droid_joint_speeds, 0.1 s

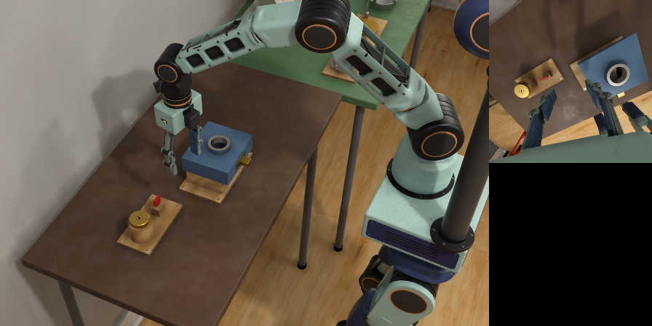R joints -29 39 -17 88 12 55 19, 556 162 157, 0 -1 -100, -18 -98 1, 71. Torso joints 435. Base. Camera -105 1085 1299, 33 -61 -72, -88 -47 0

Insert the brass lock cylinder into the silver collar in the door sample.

[-0.31, 0.39, -0.08, -0.61, 0.16, 0.25, 0.69, 0.48, 0.003, 0.000, 0.000, 0.00]
